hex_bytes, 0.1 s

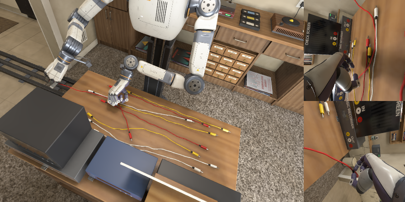R -430 684 599, -57 82 7, -11 0 -99, 2, tips 17 34 106, 18 57 108, 6 46 63, -10 43 56, -22 42 50. L -88 727 520, 26 84 -47, 87 0 49, 10, tips 18 -29 106, 18 -65 108, 7 -44 75, -10 -40 66, -21 -39 59. Camera 1572, 8 79 61, 99 -10 0

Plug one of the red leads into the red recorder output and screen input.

800800800800800800FFF8008008008008008008008008008008008008008008006F77E388D81B7EB835E46800800800800800800800800800800800800800800800
